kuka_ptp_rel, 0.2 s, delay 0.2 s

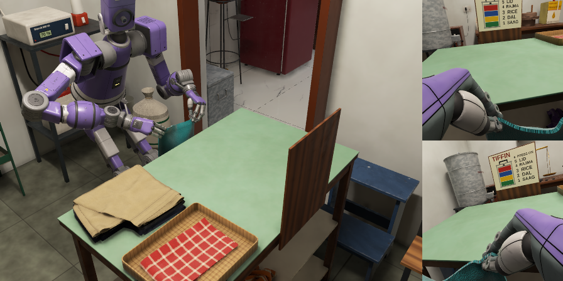R joints 88 73 -90 132 163 25 -41, 456 -96 864, 19 77 -61, 97 -5 23, 0, tips 17 41 125, 22 53 126, 3 49 126, -13 47 122. L joints 28 17 -8 137 21 -75 38, 455 97 831, 20 -49 -85, -98 -11 -17, 0, tips 15 -39 126, 22 -51 126, 5 -53 126, -12 -47 122. Torso joints 349. Base. Camera 1606 -1075 1766, -56 63 -54, 75 66 -2

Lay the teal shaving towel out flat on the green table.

R: PTP_REL {A1 1.02, A2 -0.19, A3 -0.52, A4 -2.58, A5 -4.42, A6 -4.89, A7 7.25}
L: PTP_REL {A1 5.26, A2 0.52, A3 -1.75, A4 -0.15, A5 0.44, A6 -6.29, A7 -0.25}
L: GRIP(0.3)
